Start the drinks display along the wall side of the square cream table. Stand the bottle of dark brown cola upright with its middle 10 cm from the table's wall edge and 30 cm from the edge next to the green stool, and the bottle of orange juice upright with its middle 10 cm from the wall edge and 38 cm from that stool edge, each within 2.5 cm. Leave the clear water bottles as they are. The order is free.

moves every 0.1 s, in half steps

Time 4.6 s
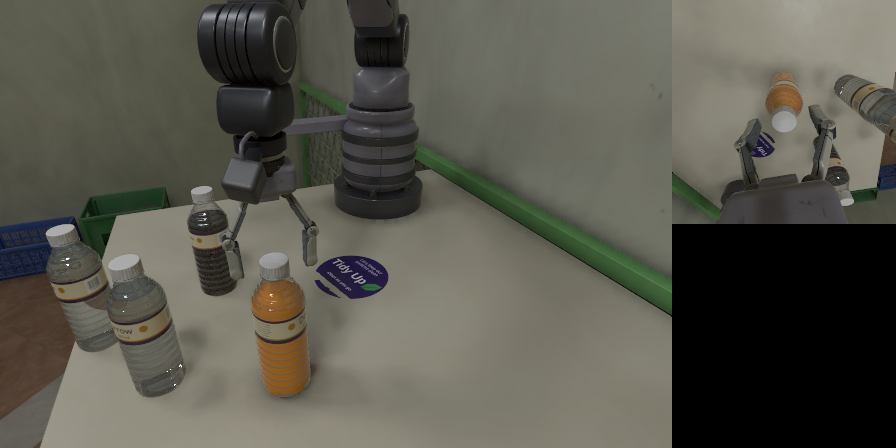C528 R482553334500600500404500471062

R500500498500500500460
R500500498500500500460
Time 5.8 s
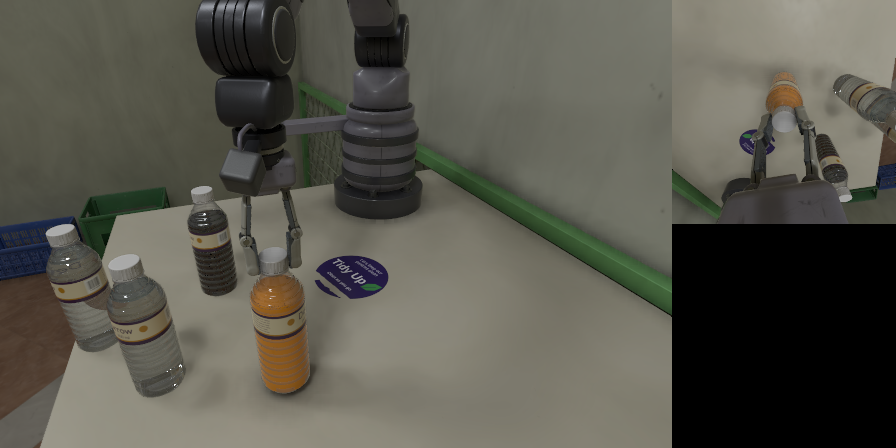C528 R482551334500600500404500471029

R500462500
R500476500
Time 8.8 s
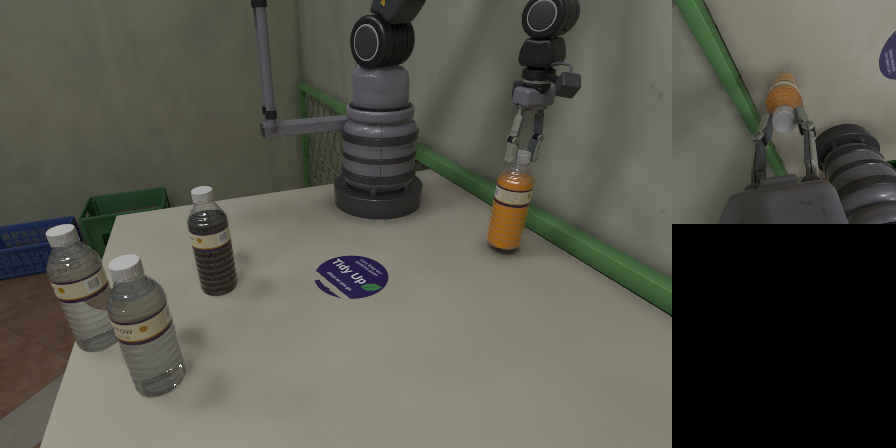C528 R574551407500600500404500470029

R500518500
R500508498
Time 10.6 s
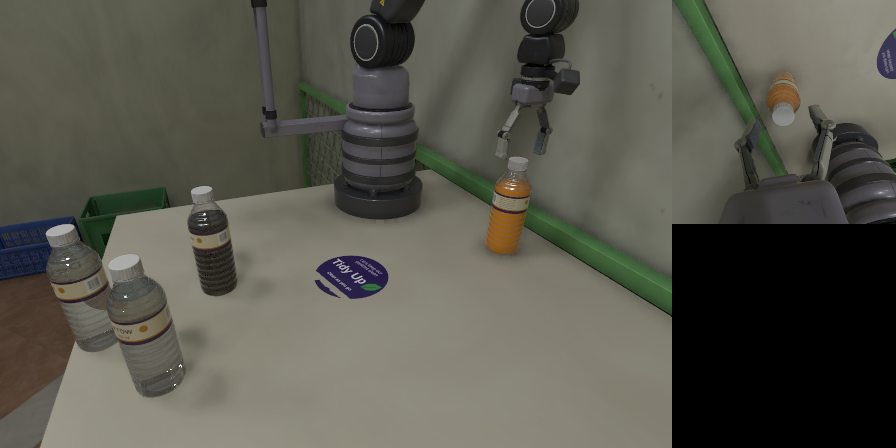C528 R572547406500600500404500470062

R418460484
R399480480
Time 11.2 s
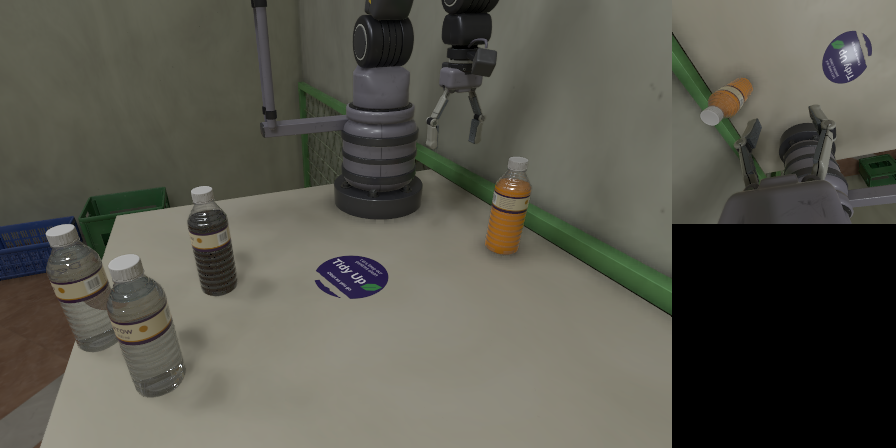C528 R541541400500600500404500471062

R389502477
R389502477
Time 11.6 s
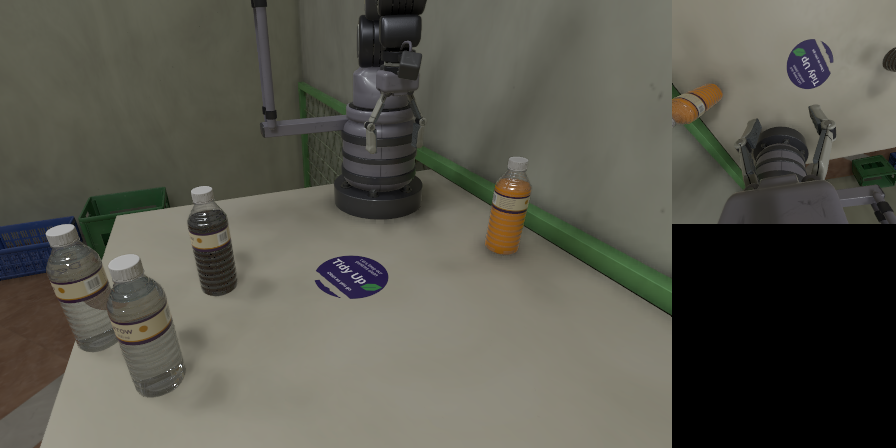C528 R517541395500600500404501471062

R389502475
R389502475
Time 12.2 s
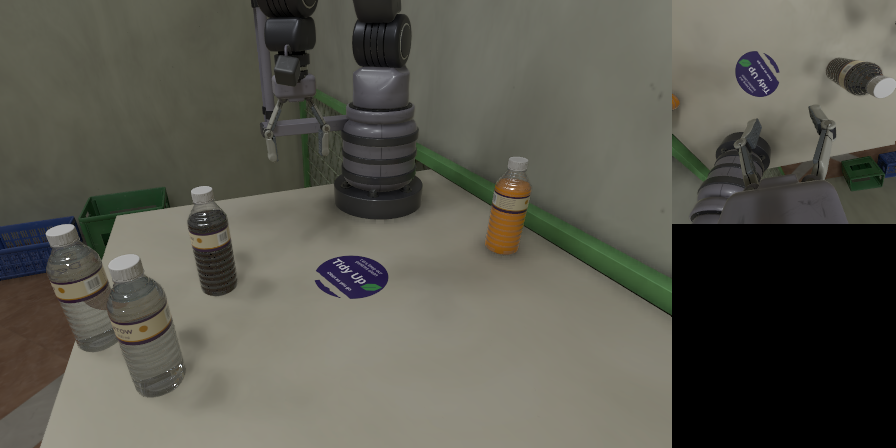C528 R482541388500600501404501470062

R391500475
R393502477
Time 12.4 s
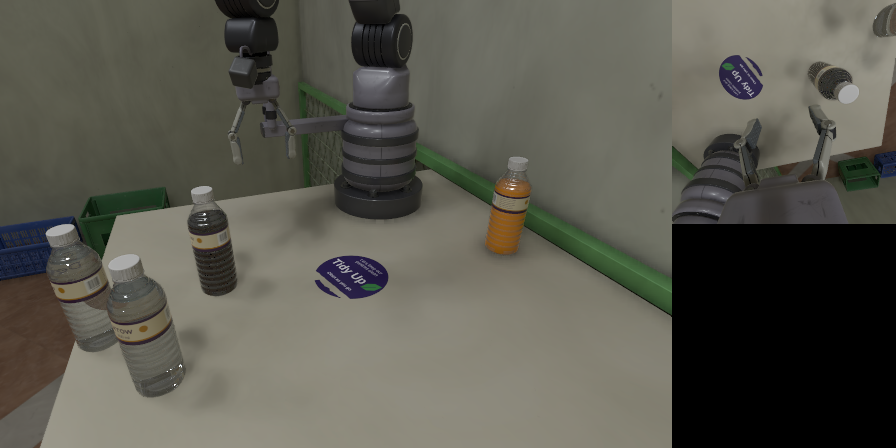C528 R470541385500600501404501470062

R401506480
R414510483
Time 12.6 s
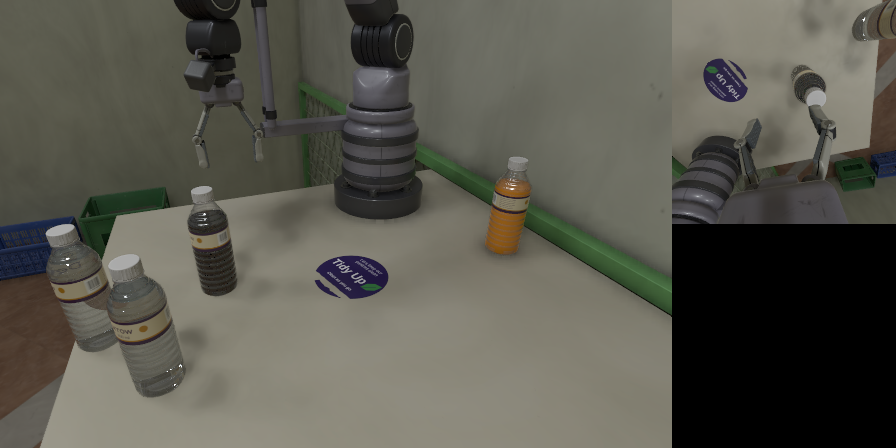C528 R459542383500600501404500470062

R440514488
R467516491
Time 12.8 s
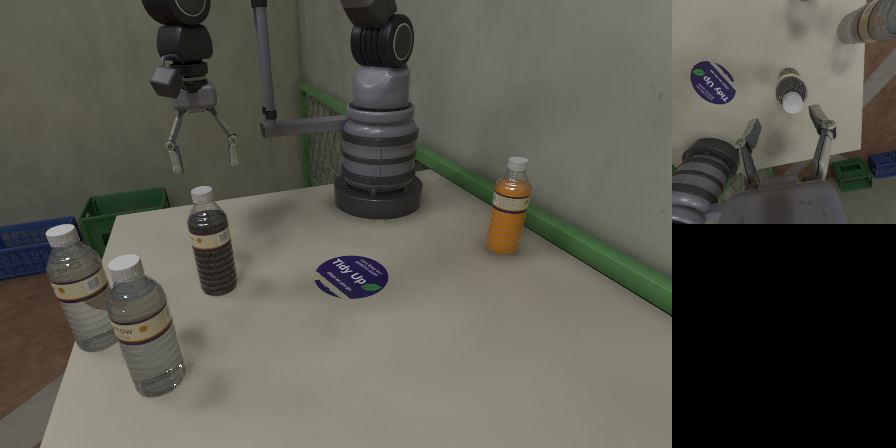C528 R452543382500600501404500470062

R485512495
hold
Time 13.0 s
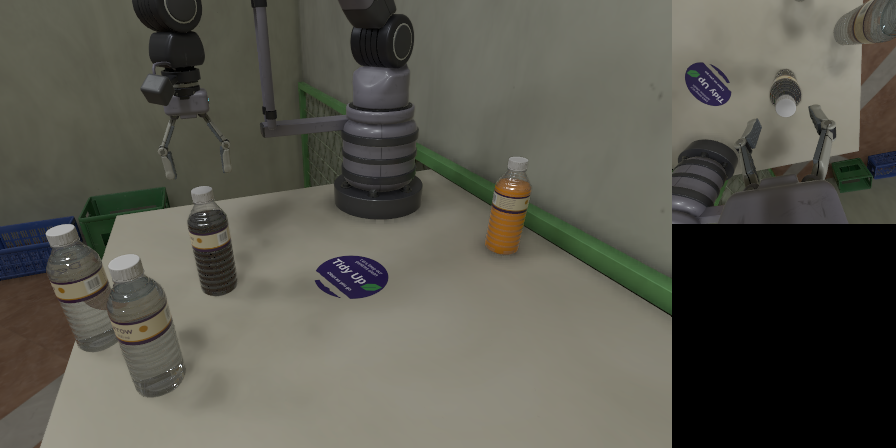C528 R450545381500600501404500470062

hold
hold
hold
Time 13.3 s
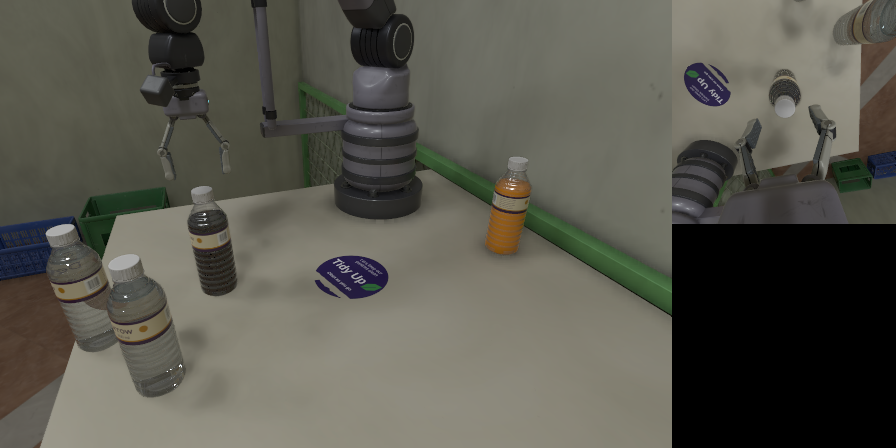C528 R450545381500600501404500471062

R500510500
R500520500
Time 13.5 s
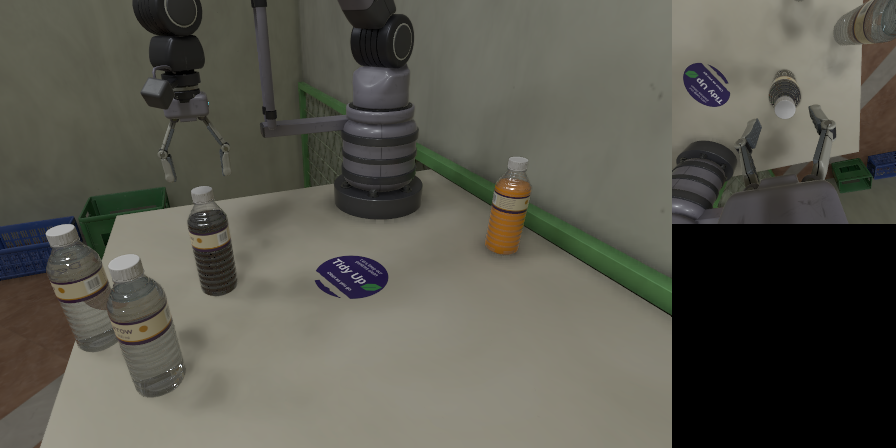C528 R450546381500600501404500470062

R498530498
R498534498
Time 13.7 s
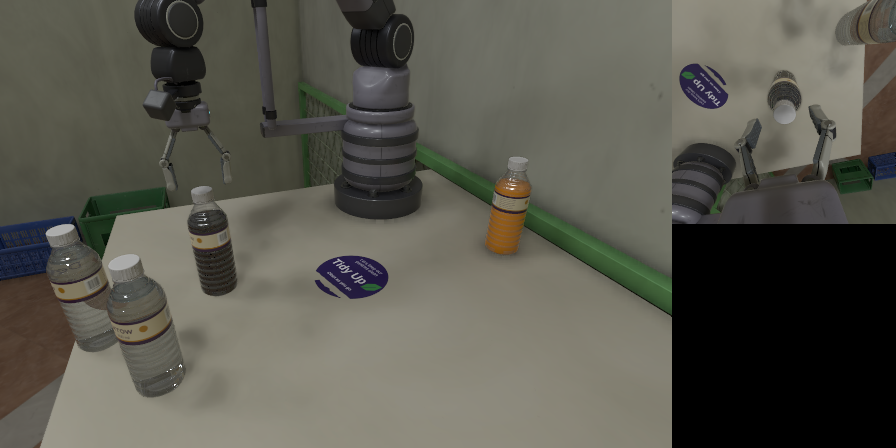C528 R450550381500600501404500470062

R498530500
R500518500
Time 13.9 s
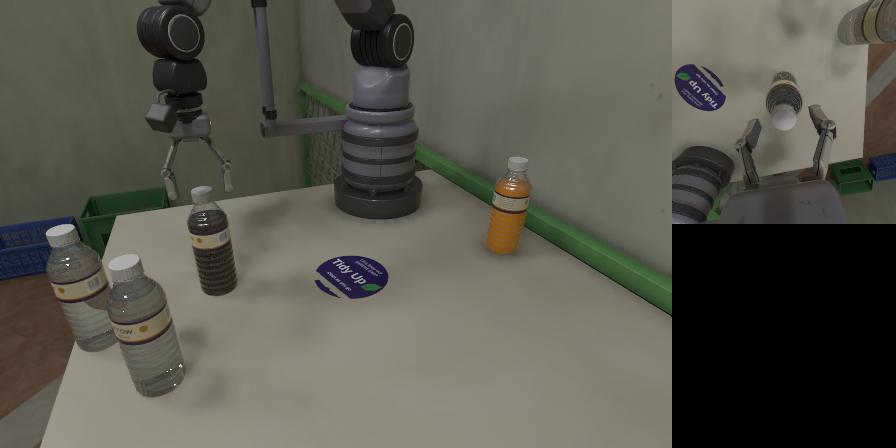C528 R450553381500600501404500470062

R500508500
hold
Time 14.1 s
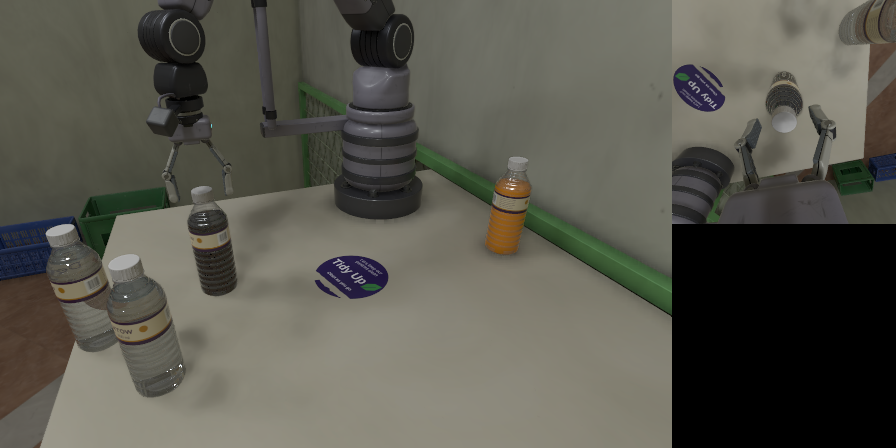C528 R450553381500600501404500470062

hold
R500500500498500500460
R500500500498500500460
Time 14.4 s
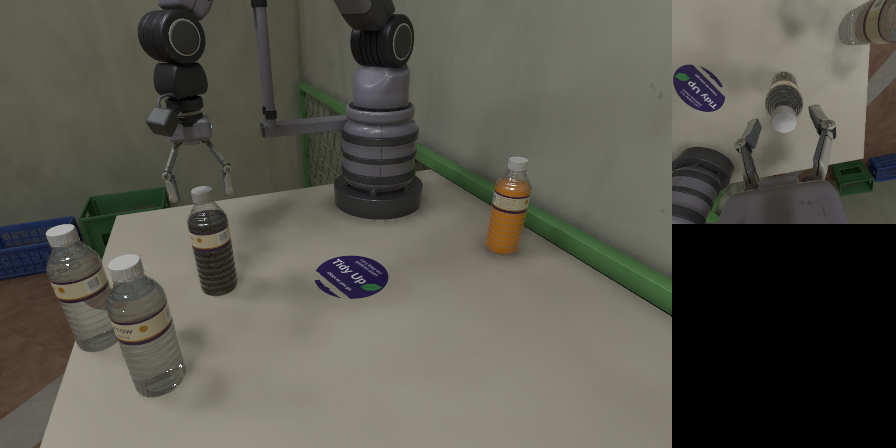C528 R450553381500600500404500470062

R500500500500500500460
R500500500500500500460
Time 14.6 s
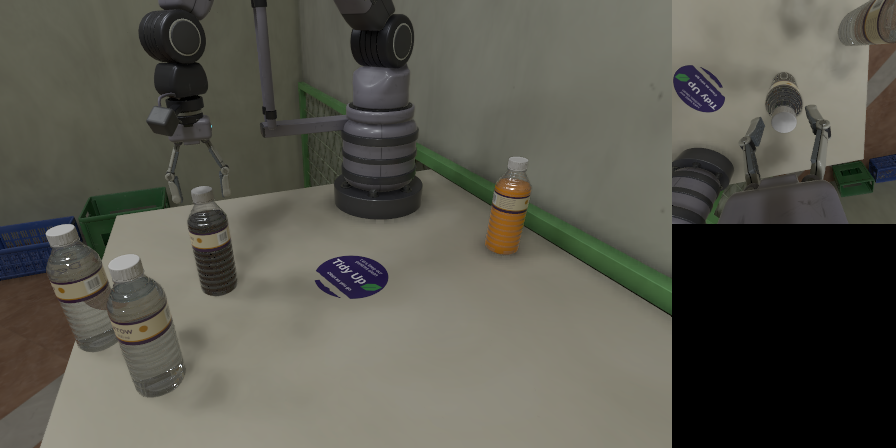C528 R450553381500600500404500470050

R500500500500500500460
R500500500500500500460
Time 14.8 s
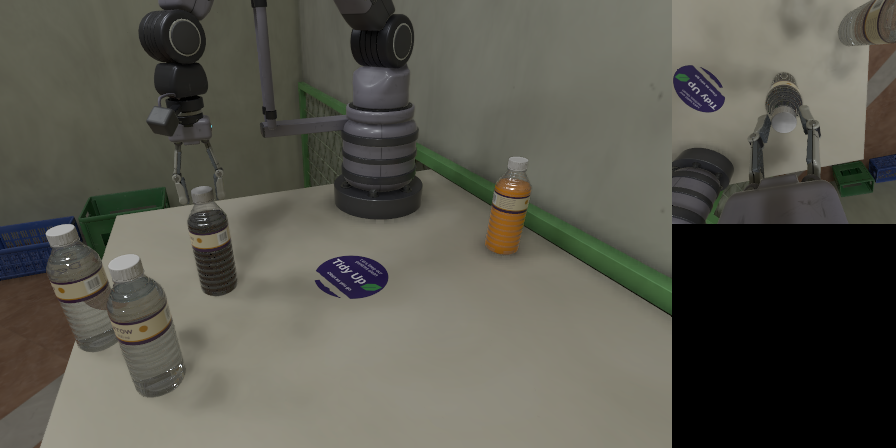C528 R450553381500600500404500470033

R500500500500500500467
hold
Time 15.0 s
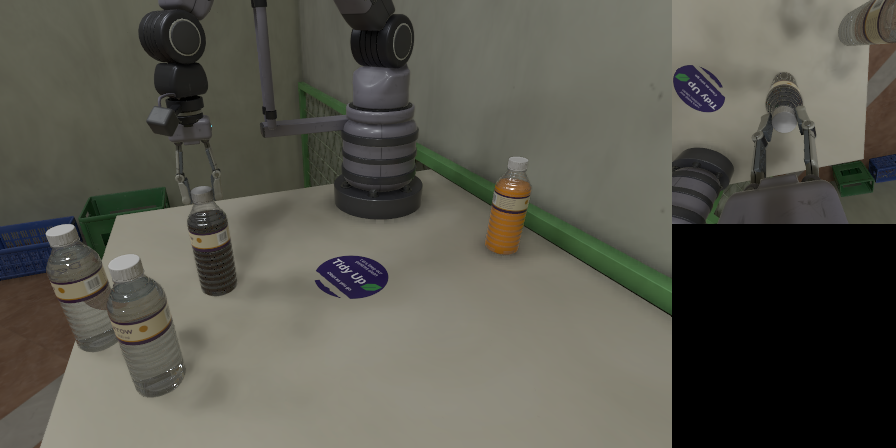C528 R450553381500600500404500470029

hold
hold
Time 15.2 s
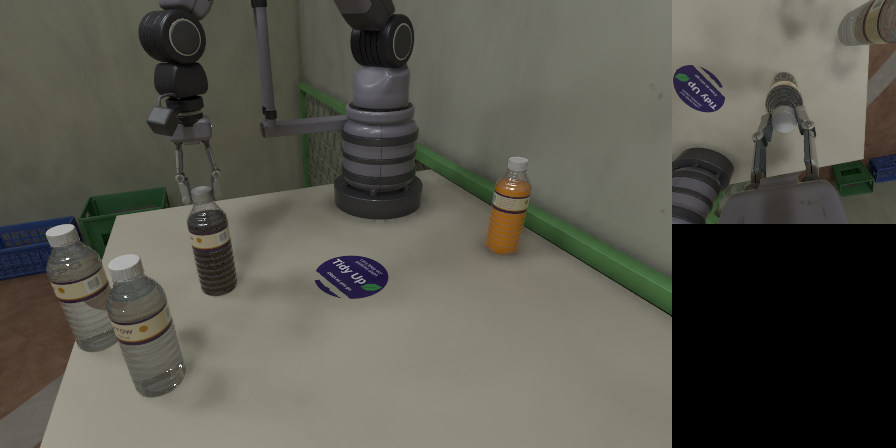C528 R450553381500600500404500470029

hold
hold
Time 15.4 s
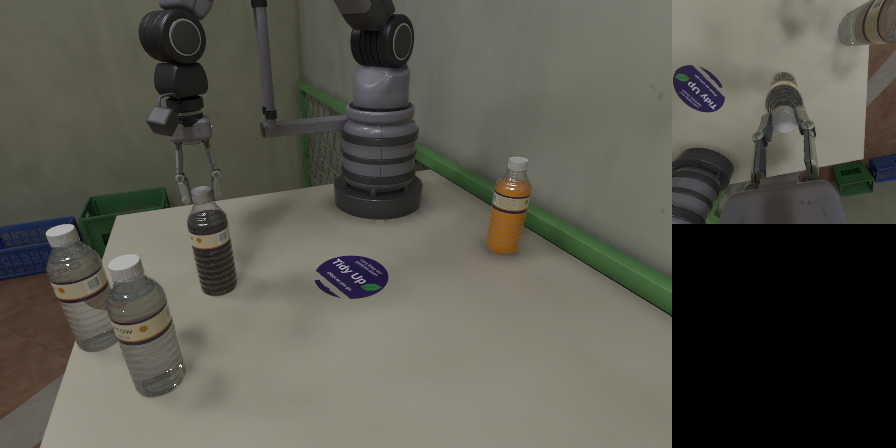C528 R450553381500600500404500470029

R500486500
R500470500
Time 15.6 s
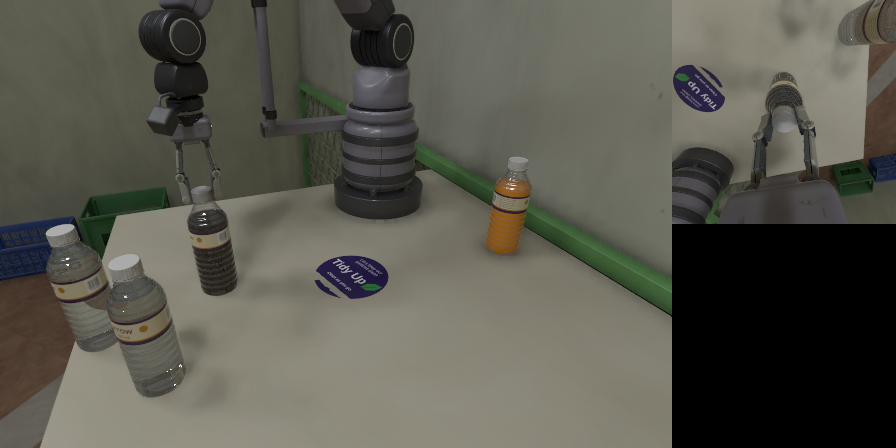C528 R450552381500600500404500470029

R500462498
R500462500
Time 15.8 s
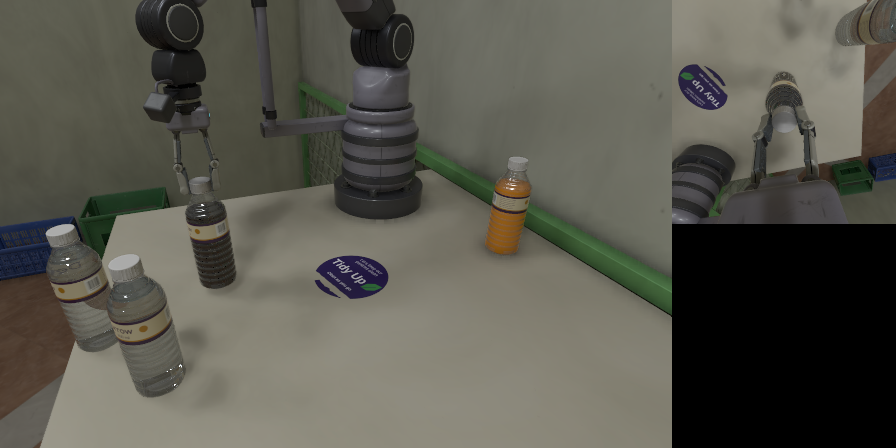C528 R450549381500600500404500471029

R500474500
R500490500
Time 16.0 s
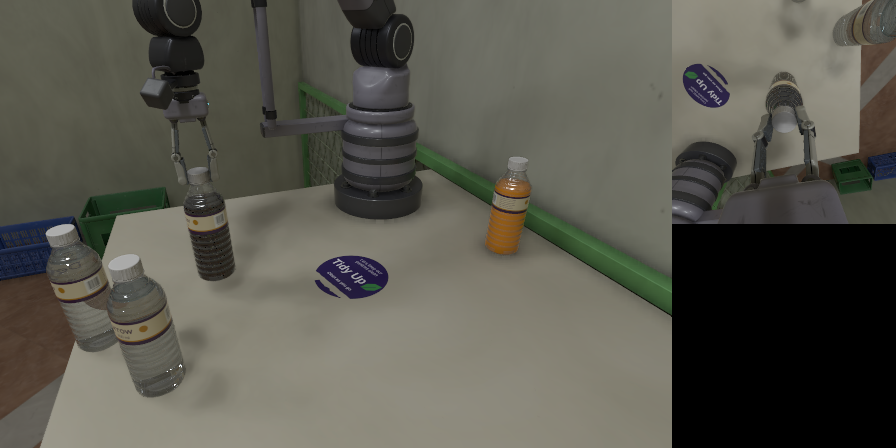C528 R450546381500600500404500470029

hold
hold
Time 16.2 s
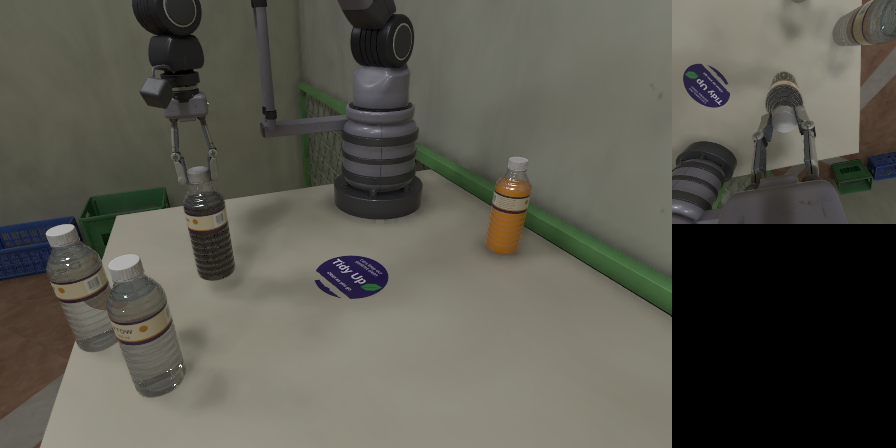C528 R450546381500600500404500471029

hold
R516496500
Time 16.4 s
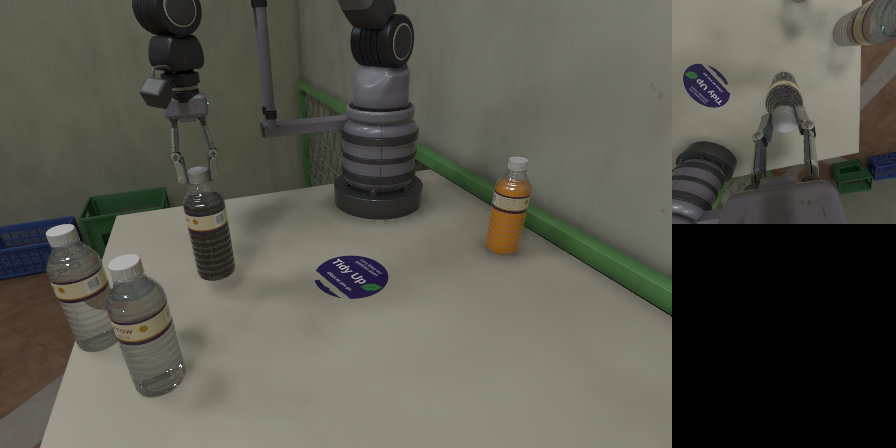C528 R450546381500600500404500470029

R534492503
R563490504
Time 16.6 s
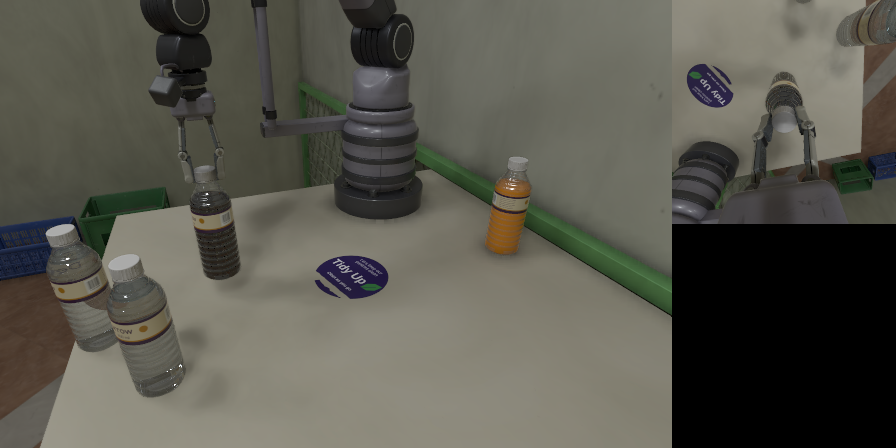C528 R453545381500600500404500470029

R585490505
R601490504
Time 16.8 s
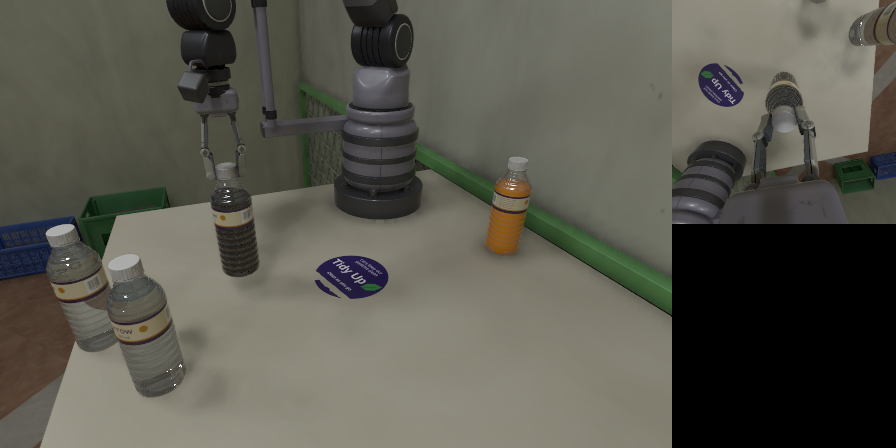C528 R460544381500600500404499470029

R609492505
R611494505
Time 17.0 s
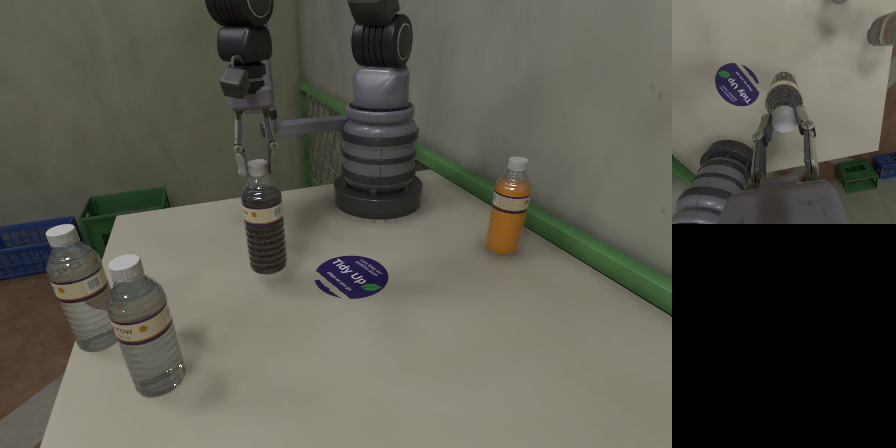C528 R474543382499600500404499470029

R611496505
R611498503
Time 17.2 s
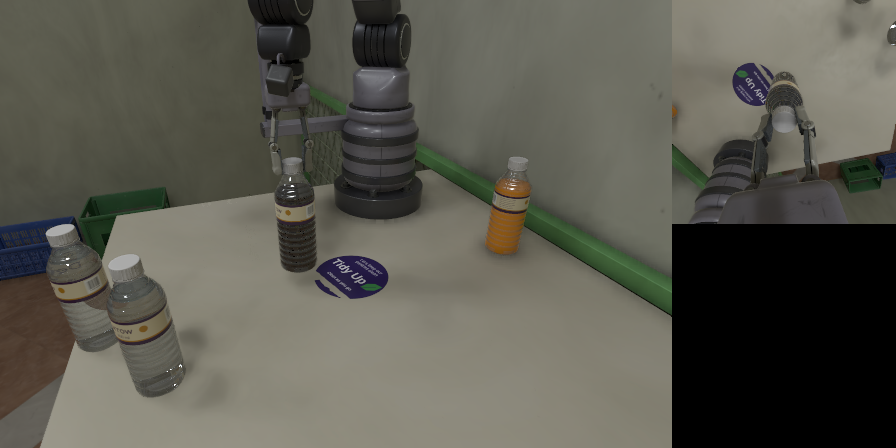C528 R486543382499600500404499470029

R611498503
R611498503
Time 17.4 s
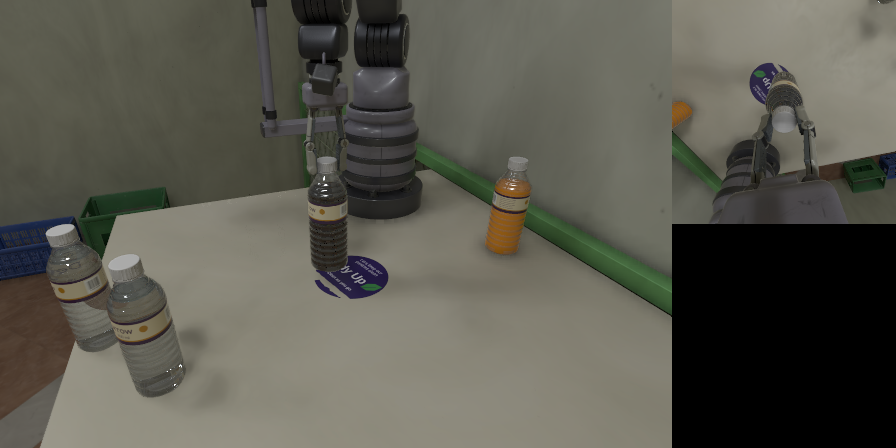C528 R498543383499600500404499470029

R611498503
R611498503502500498500
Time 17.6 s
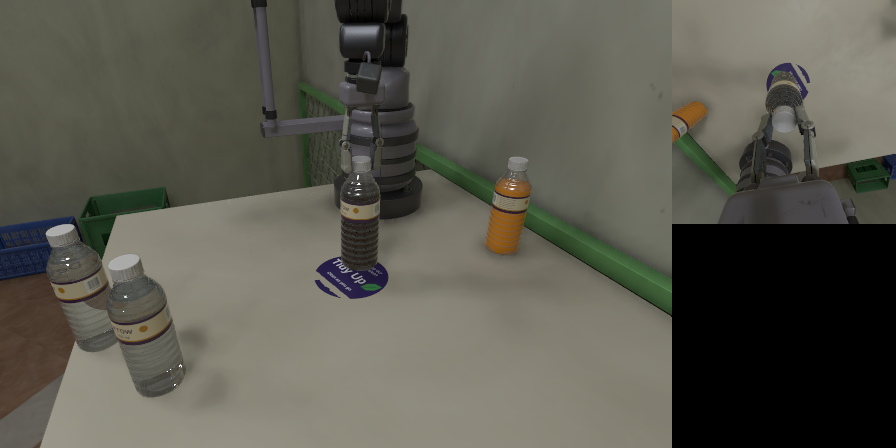C528 R510543383499600500404499470029

R611498503
R611498503
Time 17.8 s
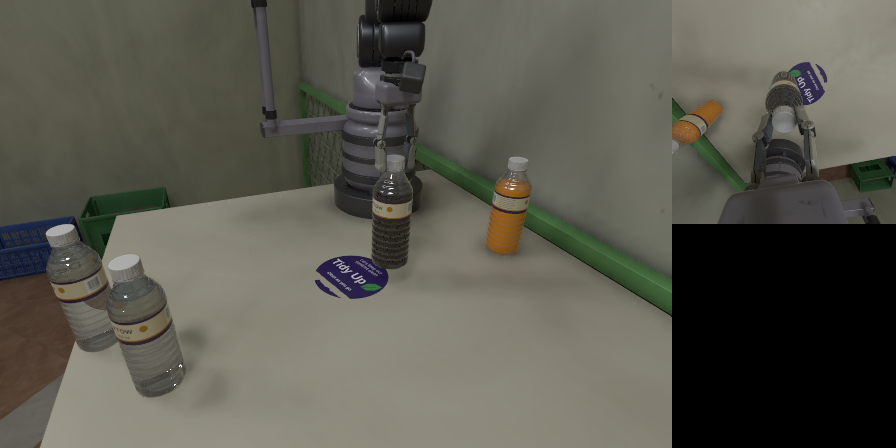C528 R522543383500600500404500470029

R613498503
R613498501
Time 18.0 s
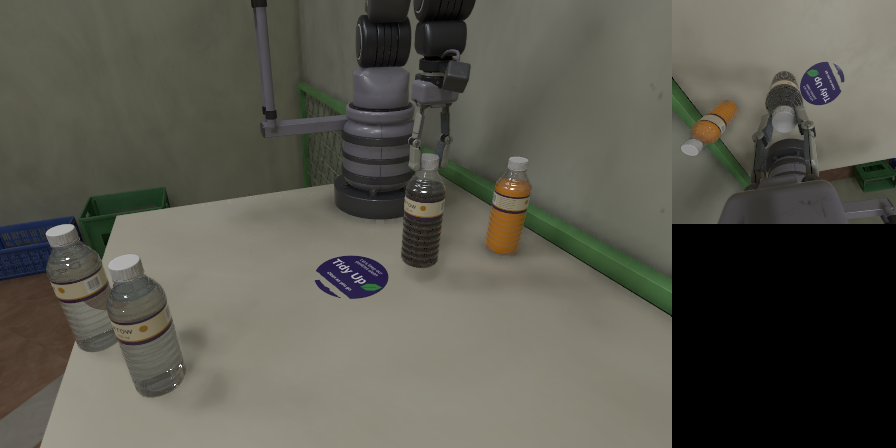C528 R534543384500600500404500470029

R611498503
R611498505
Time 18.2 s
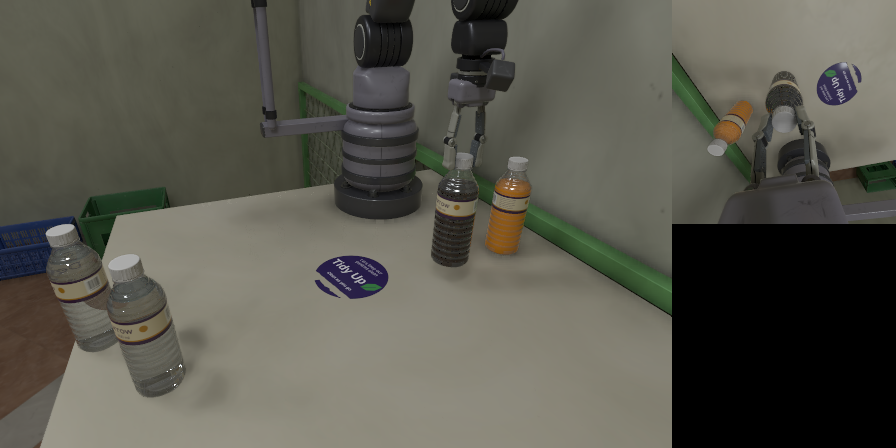C528 R546543384500600500404500470029

R611500505
R611504507
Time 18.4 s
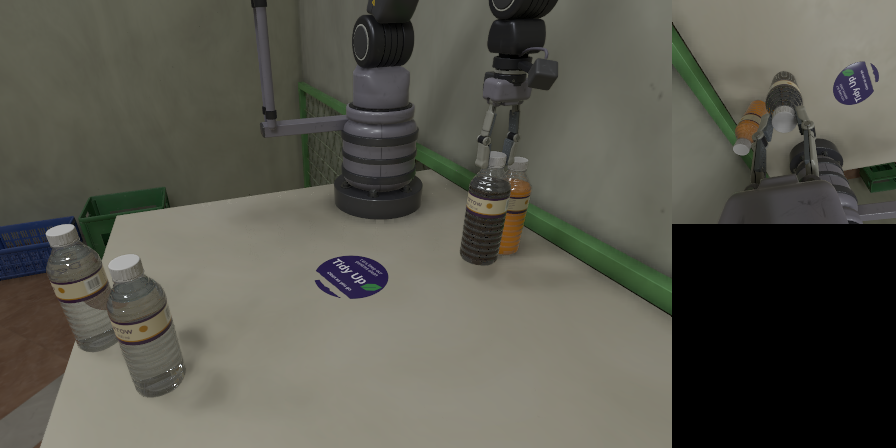C528 R558543385500600500404500470029

R608506511
R594514513
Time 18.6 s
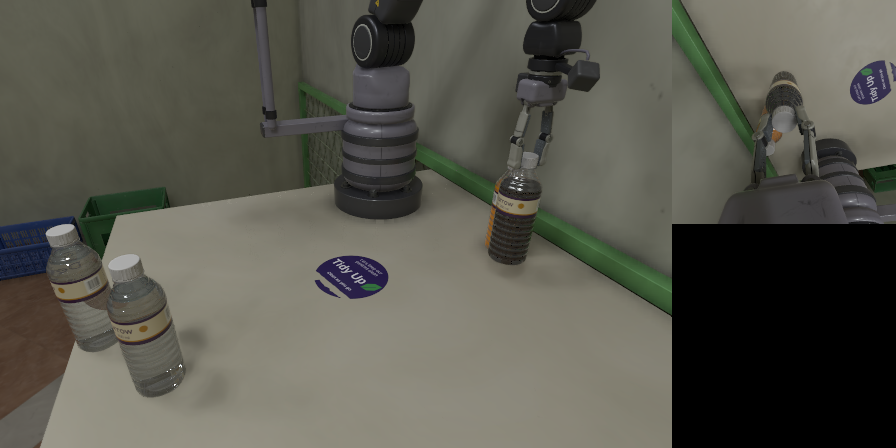C528 R569544386500600500404500470029

R578524512
R547530507
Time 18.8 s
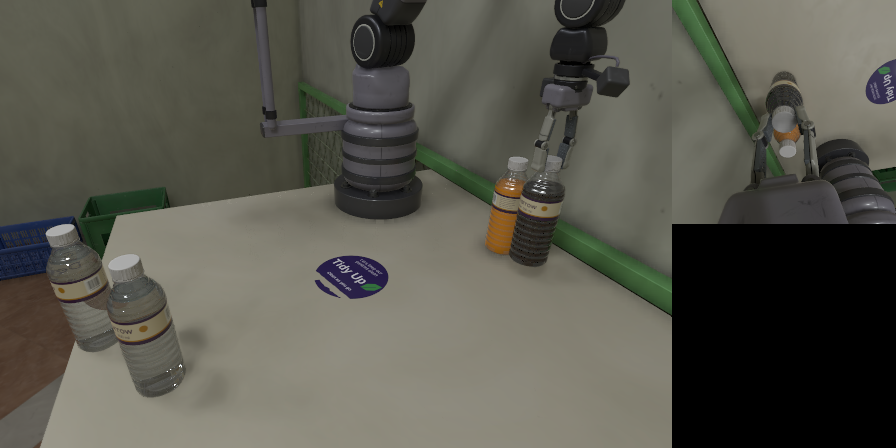C528 R578547387500600500404500470029

R522532502
R506528499
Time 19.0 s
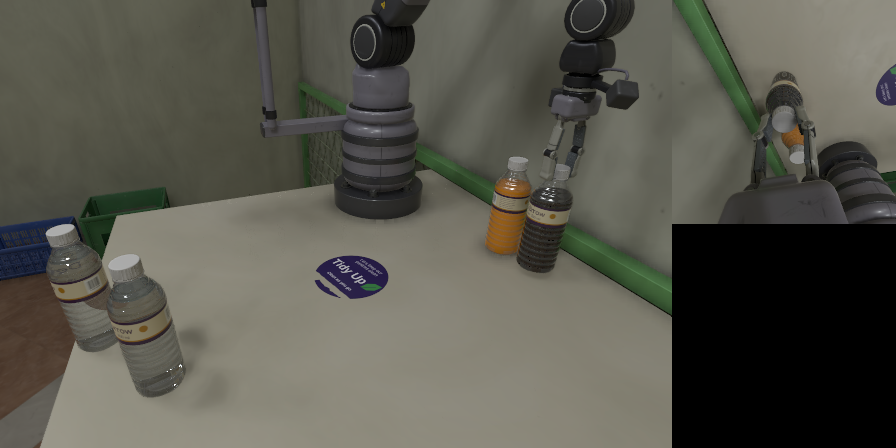C528 R581551388500600500404500471029

R502518500
R500508500
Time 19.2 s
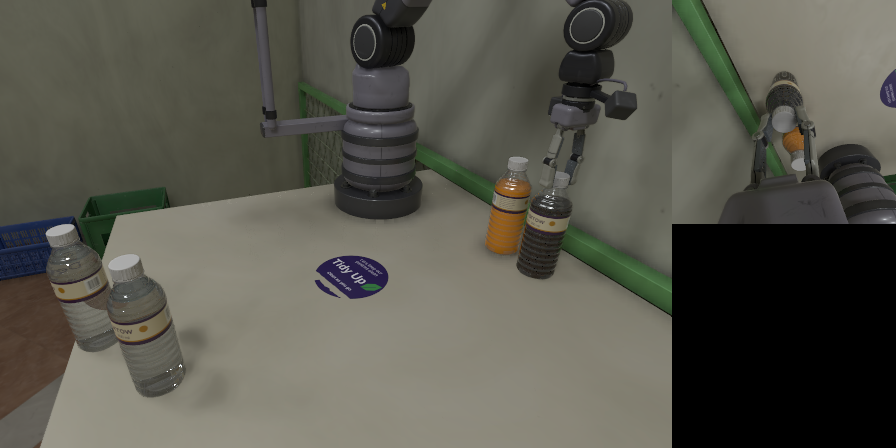C528 R581553388500600500404500471029

hold
R498500500
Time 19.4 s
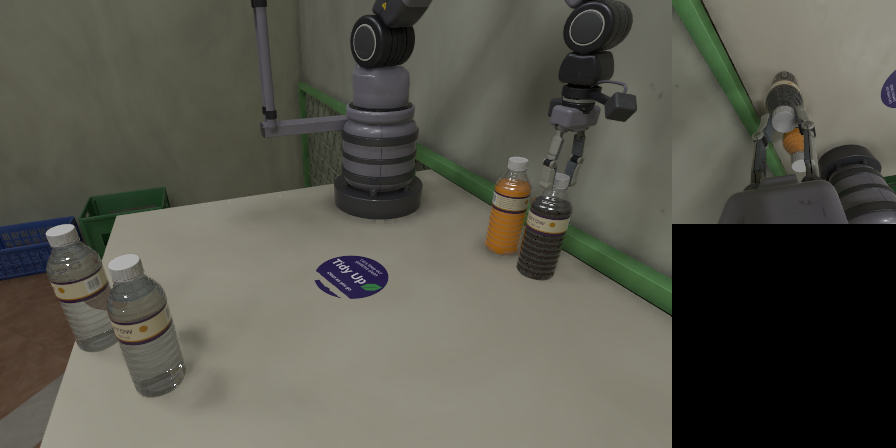C528 R581553388500600500404500470029

hold
R500502500500500500533
